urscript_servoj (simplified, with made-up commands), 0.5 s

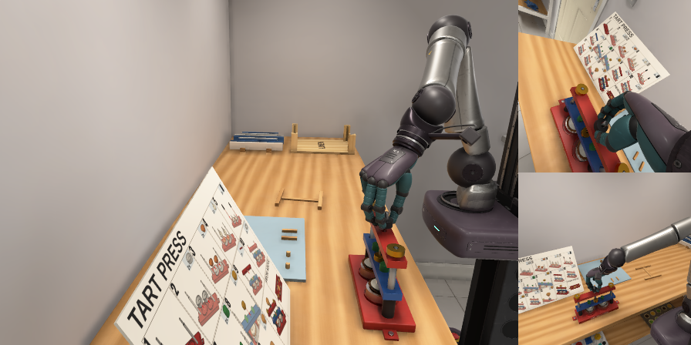R joints 17 17 80 109 -50 39 54, 362 358 164, 1 3 -100, 82 57 3, 20, tips 16 27 124, 24 62 126, 7 62 125, -11 43 56, -22 42 51. Torso joints 567. Base. Camera 540 1051 488, 8 -94 -32, -100 -9 0
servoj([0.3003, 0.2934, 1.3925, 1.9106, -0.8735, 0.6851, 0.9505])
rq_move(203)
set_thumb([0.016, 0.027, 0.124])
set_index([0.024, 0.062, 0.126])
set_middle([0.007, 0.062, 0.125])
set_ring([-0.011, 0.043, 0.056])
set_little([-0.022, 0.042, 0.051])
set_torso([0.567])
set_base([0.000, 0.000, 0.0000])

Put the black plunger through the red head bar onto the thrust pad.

servoj([0.3645, 0.2834, 1.4599, 1.8780, -0.8211, 0.7222, 0.8933])
rq_move(158)
set_thumb([0.015, 0.016, 0.124])
set_index([0.024, 0.075, 0.125])
set_middle([0.006, 0.075, 0.125])
set_ring([-0.011, 0.042, 0.057])
set_little([-0.021, 0.041, 0.053])
set_base([0.000, 0.000, 0.0002])
